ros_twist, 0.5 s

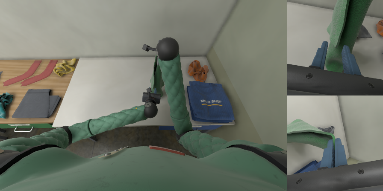R 665 -91 1239, 71 0 -70, 70 0 71, 3. L 588 -61 1006, 92 -13 -37, -14 -99 -1, 30. Base. Head 0 58. Camera 130 1 1675, 52 0 -85, 0 -100 0

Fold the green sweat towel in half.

right_twist: {linear: {x: -0.001, y: 0.000, z: 0.000}, angular: {x: 0.00, y: 0.00, z: 0.00}}
right_gripper: {position: 0.000}
left_twist: {linear: {x: 0.060, y: -0.006, z: -0.018}, angular: {x: -0.01, y: 0.01, z: 0.00}}
left_gripper: {position: 0.030}
cmd_vel: {linear: {x: 0.000, y: 0.000}, angular: {z: 0.000}}
head: {pan: 0.00, tilt: 0.00}
